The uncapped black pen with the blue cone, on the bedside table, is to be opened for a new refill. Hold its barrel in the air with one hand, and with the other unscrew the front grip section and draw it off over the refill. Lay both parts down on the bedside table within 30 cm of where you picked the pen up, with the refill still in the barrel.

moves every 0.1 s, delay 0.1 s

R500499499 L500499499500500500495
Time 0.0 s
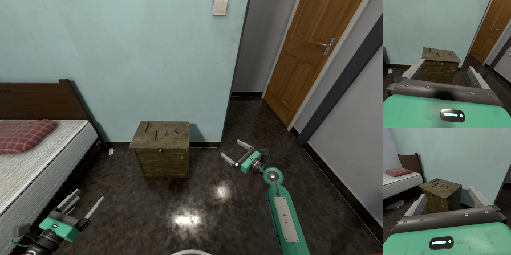C540 R548630367439507579578487562110e583656237 L403631312527506596596495473110e424637173

L501498505
L503497515499500500491
L505496527497499500500
L506495537496498501495e477516531
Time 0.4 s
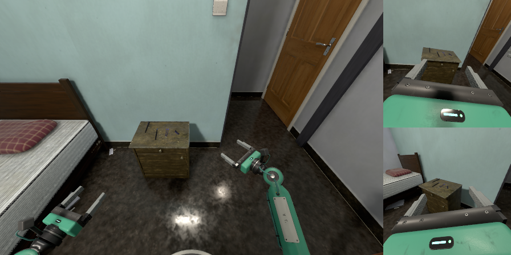C540 R548630367439507579578487562110e583656237 L405630318527508596596494474099e419639178

L508493544495498501500e484524545
L508493548494498501494e494529557
L508493550494497501500
L509493551493497501495
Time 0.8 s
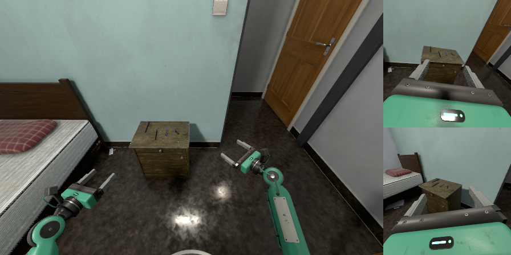C540 R548630367439508579578487561110e583656236 L408628339523516596597494477088e416651200

L509493551492497501500e514522573
L508493551492496502494e531519580
L508493550491496502500e548513586
L509492550491497502495e555504588
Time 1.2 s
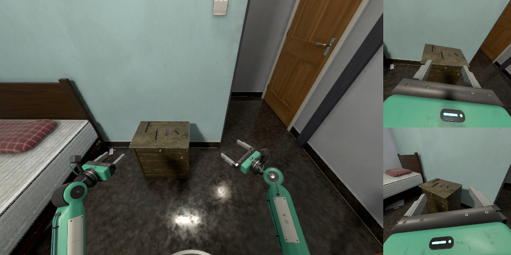C540 R548630367439508579578487561110e583656236 L411625361518528594598494483077e428658233

L510492550491497502500e546494582
L510493550490496501495e539486575
L509493549490496501500e525481565
L509493549491496502494e511480557
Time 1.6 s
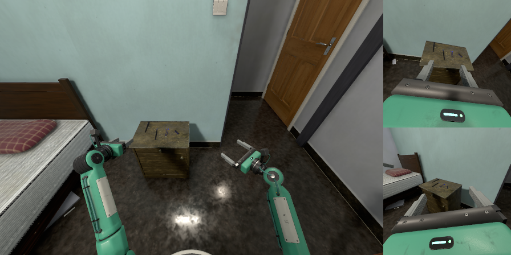C540 R548629367439507579578487561110e583656236 L415622382512541590599494489067e444654265

L508493550491496502500e503479552
L507493550491496502495e512473553
L508492550491496502500e518467553
L509493549491497501495
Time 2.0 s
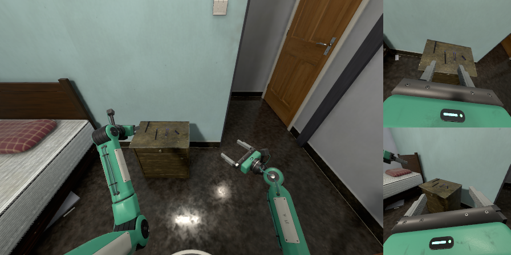C540 R548629367439507579578487561110e583656236 L419619404506553584600495496056e449642288

L509492549491497501500
L507493549492496502494
L508493550492496502500e494463540
L507493549493497501495e499457540
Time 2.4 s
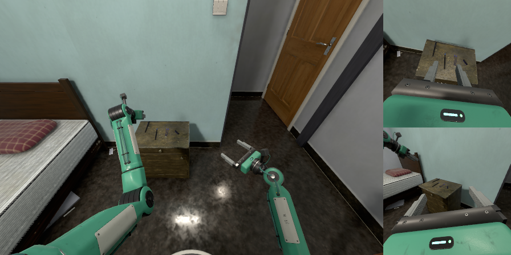C540 R548630367439507579578487561110e583656235 L423616425501564577600497501045e449627306

L507492549494497501500e502452539
L510492550494497501500
L508493546495497501500
L505494540496498501500
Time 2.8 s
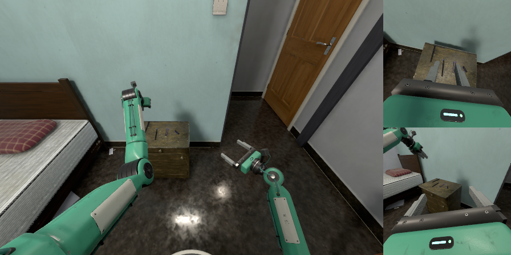C540 R548629367439507579578487561110e583656235 L426612446497571570600499505040e448605322

L504496531497499500500e489453521
L502496523499499500500e495458517
L502498513e499472511
L501499504500500500500
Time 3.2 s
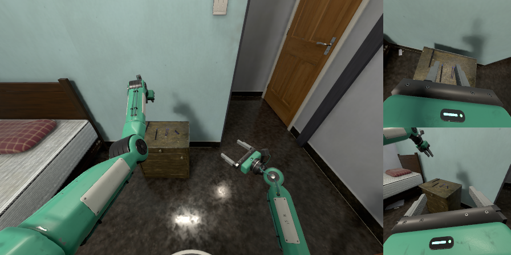C540 R548630366439507579578487561110e583656235 L428611457495573568600500506040e446589329

hold
L499500499
hold
hold
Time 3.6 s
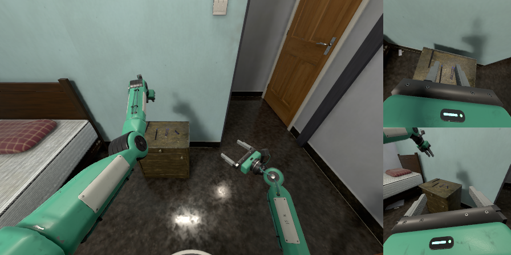C540 R548630366439507579578487562110e583656235 L428611457495573568600500506040e446588329

R500500499 L499500498
R500503499e500505502 L499503498e499503501
R500508500e500510502 L500508499e499507501
R500512500e500514502 L500512499e498511501
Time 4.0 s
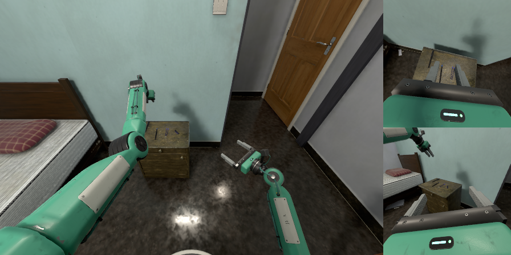C540 R548630367439507579578487562110e583656235 L428611457495573568600500506040e446588329

R499516499e500517502 L499515499e498515501
R499520499e500521501 L499520498e498519501
R500523499e499522501 L500524499e498521500
R500525500e499522500 L500525499e498521500
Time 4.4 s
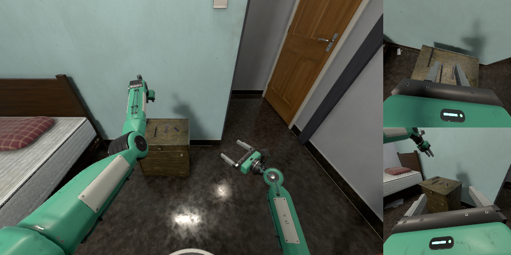C540 R548630367439507579578487562110e583656235 L428612457495573568600500506040e446589329

R500524499e500521500 L500523499e498521500
R500521499e500521501 L500521498e498520501
R500519499e500521501 L499519498e498519501
R499520499e500521502 L499519499e498519501
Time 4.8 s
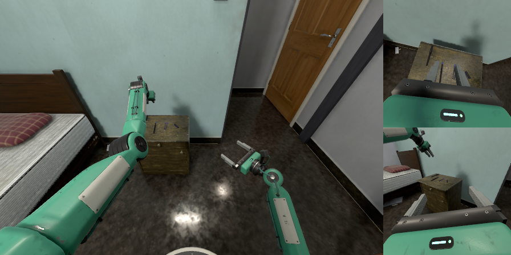C540 R548631367439507579578487561110e583656235 L428613457495573568600500506040e446589329

R499521499e500522501 L500520499e498519501
R500522500e500522501 L500521499e498520501
R500520500e500521502 L500520499e498519501
R500520499e500521501 L500520499e498519501
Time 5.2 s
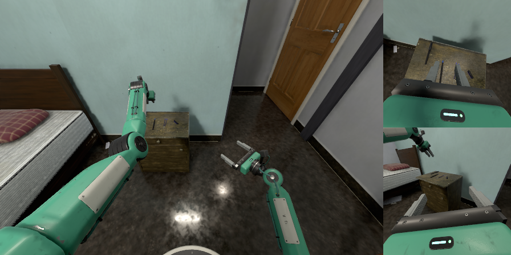C540 R548631367439507579578487561110e583656235 L428613457495573568600500506040e445589329

R500519499e500521501 L500519499e499519501
R500521499e499522501 L500520498e499520501
R500520500e499522502 L500520499e498520501
R500520500e500521501 L499520499e498520501
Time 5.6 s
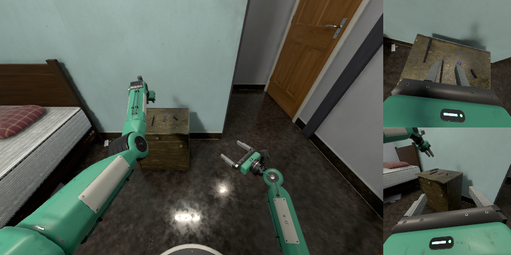C540 R548631367439507579578487562110e583656235 L428613457495573568600500506040e446589329

R500519499e500521501 L499519499e498519501
R499520499e500521501 L500519499e499519501
R499521499e500521501 L500520499e499520501
R500521500e500521501 L500521499e498520501
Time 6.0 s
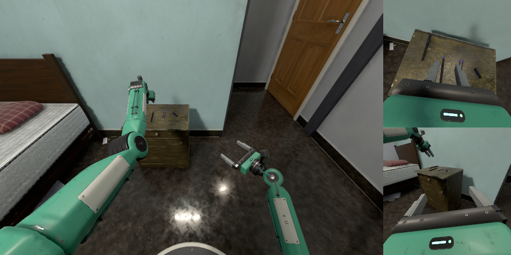C540 R548631367439507579578487561110e583656235 L428613458495573568600500506040e446589329

R500520500e500521501 L500520499e498520501
R500520499e500521501 L500520499e499520501
R500521499e500521501 L500520499e499520501
R500520499e500521501 L500520499e499520501
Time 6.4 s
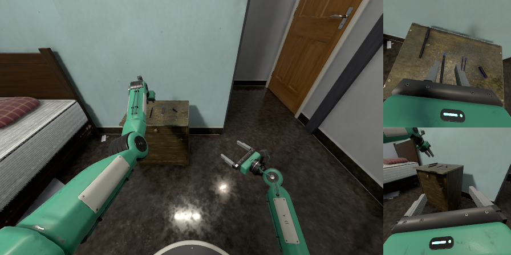C540 R548631367439507579578487562110e583656235 L428613458495573568600500506040e446589329

R500519500e500521502 L499519499e498520501
R500520500e500522501 L499520499e498520501
R500520500e499522501 L500519499e499520501
R500517499e500522502 L500517499e499519501
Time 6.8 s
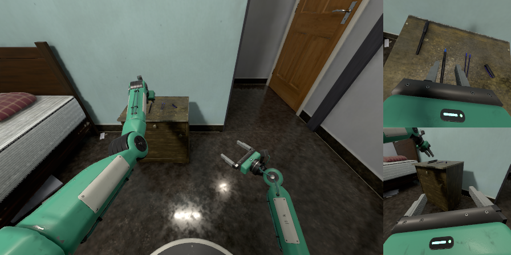C540 R548631367439507579578487562110e583656235 L428613458495573568600500506040e445589329

R500512499e500519503 L500512499e499516501
R500508500e500512502 L499507499e499510501
R499503500 L500503499
hold
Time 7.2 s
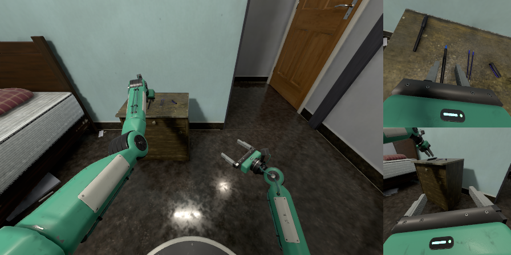C540 R548629367439507579578487561110e583656236 L428611458495573568600500506040e446588329

hold
hold
hold
L499499499500500500484
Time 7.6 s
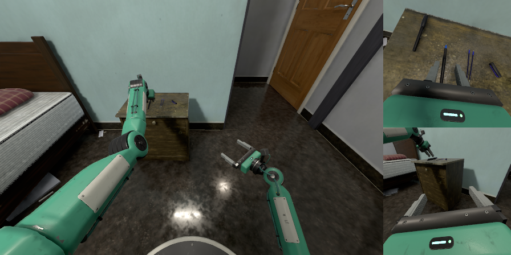C540 R548629367439507579578487562110e583656236 L428611458495573568600500506040e446588329

L498500499
L498502500
L497504500500499500500
L497504500
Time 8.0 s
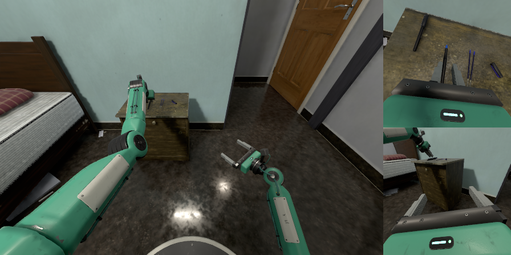C540 R548629367439507579578487562110e583656236 L428612458495573568600500507024e445588329

L497503500
L498504500
L498504499501499499500e502499501
L499504499e503499501
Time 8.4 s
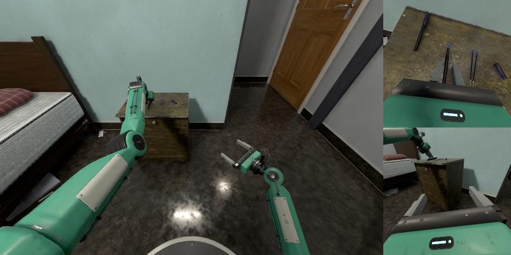C540 R548630367439507579578487562110e583656236 L426614458495573568600500508024e445588329

L500504499500499500500e501498501
L499504499e499498501
L499504499e499499501
L499505499
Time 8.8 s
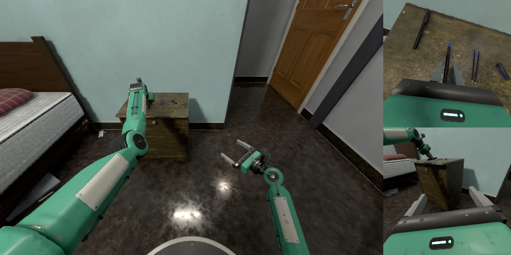C540 R548629367439507579578487562110e583656236 L426616458494573568600500509024e445588329

L500505499
L500505499
L500505499
L500499499
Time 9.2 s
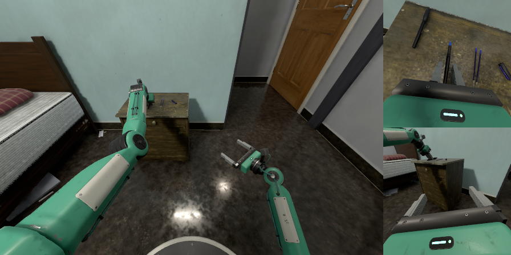C540 R548629367439507579578487561110e583656236 L426617459494573568600500509024e445588330

hold
hold
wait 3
L499499499500500500492
hold
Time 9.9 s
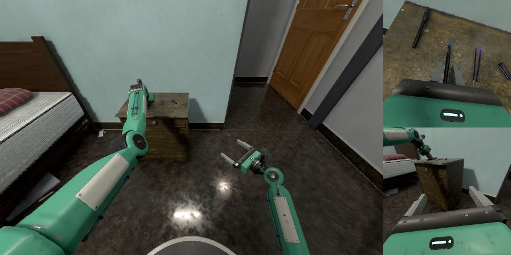C540 R548629367439507579578487562110e583656236 L426617458494573568600500509024e445588329

L500499499500500500492
L500499499500500500493
L500499499500500500495
hold
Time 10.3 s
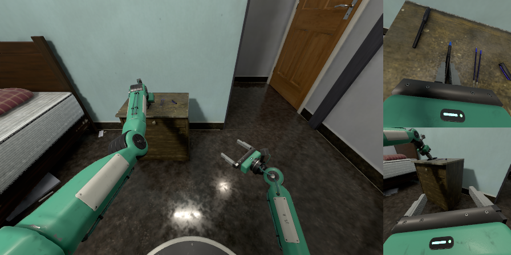C540 R548629367439507579578487562110e583656236 L426617458494573568600500509010e445588329

hold
L500499499500500500496
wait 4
L500498498
hold
hold
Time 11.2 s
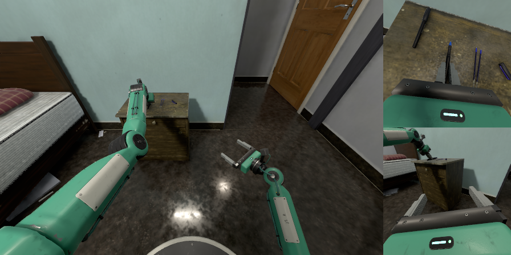C540 R548629367439507579578487562110e583656236 L426617458494573568600500509009e446588329

R500497500499500501493 L500497499
R499489502495500505500 L500489498
R498479504490499510493 L500479497501501500500
R496469507486498512500 L501474496504504499500
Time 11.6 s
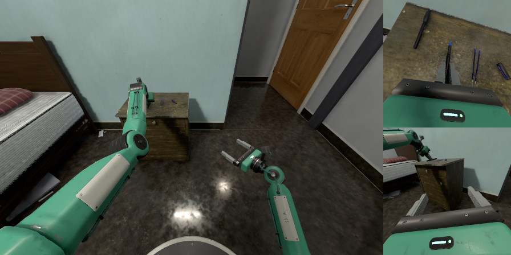C540 R547626367438508578578494562096e583656237 L426614458494573568600500509009e446588329

R493460510484497512493 L503474494507509498500
R488455513484496510500e499491551 L505477492510512498500
R484453516483495508493e499487558 L505478491512513498500
R480454518483494507500e499481563 L506483491512514497500
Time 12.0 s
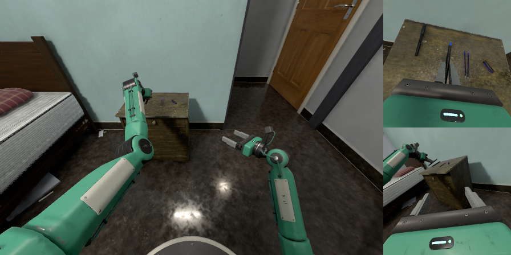C540 R544610372433515572574522564082e583654253 L428604455505565576600498495009e450592327

R478457519482494506494e498476563 L505484491511515497500
R475459520482494505500e495472562 L506485490511515498500
R473460521482495504493e491468560 L507487489512514498500
R471463521482495503500e488465558 L508488488512515498500
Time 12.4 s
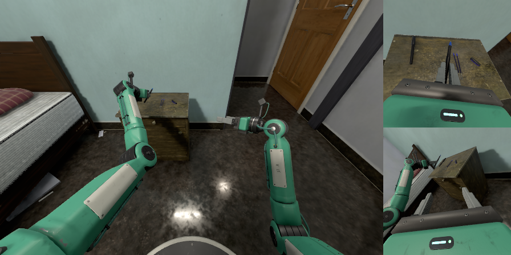C540 R532590382424528559564547560069e581641286 L431598450526550583596498471009e453600324

R469465521482495503493e485461554 L509488487511515498500
R468466522481495502500e482458551 L509488487511515498500
R467468523481496501493 L509488487511515498500
R465470523481496501500 L509489486510516499500
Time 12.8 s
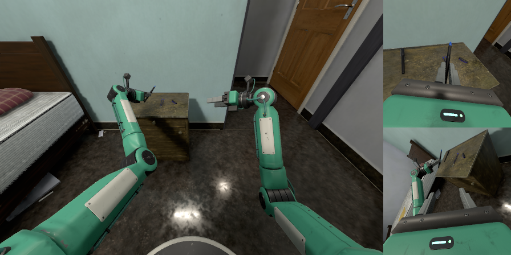C540 R519576392419540544559565549055e574623307 L435593445546536581587502451009e452603322

R464471523481497501493 L510488485510516499500
R464473523482498499500 L511489484510516499500
R463476524482498498493e471447530 L512489484510516499500
R461478524481499498500e468444526 L512489483510516500500
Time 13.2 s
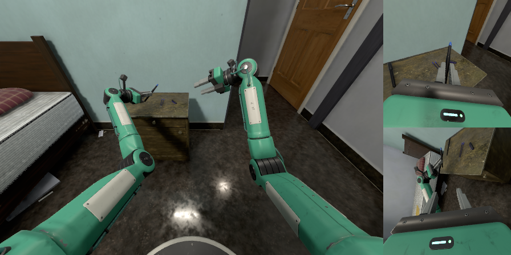C540 R503565403418550528557576531041e563601322 L439589439564524573573510432009e450604322

R460480523481500498494e469441522 L514489482510516500500
R465485520482501497500e473444516 L515489481509516500500
R470490516482503497493 L516488481509516501500
R478496510482506498500 L518487480509516501500
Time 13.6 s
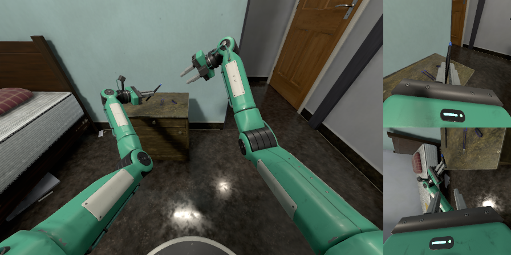C540 R489559411420558514560579512028e554582329 L445585432578516561558519421009e448604322

R485500505482509499500 L520486479509516501500
R493502503477515501500 L523485477509517501500
R498500501471521502500 L524484476509516501500
R501499500469525503500 L524483478507514501500e500500499
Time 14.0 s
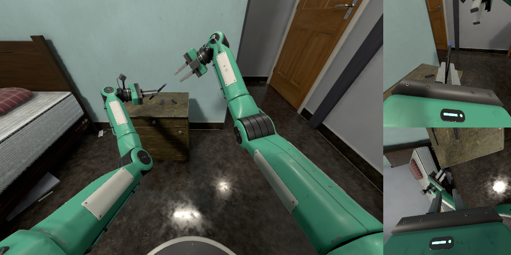C540 R484558413422562507557576469028e547569330 L455579422591510540535533412009e449603323

R501499499470524503500 L524484480506512501500e495504498
R500500499481515502500 L520487484504509501500e492507497
L515490488503505500500e493507497
L508494493e496505498
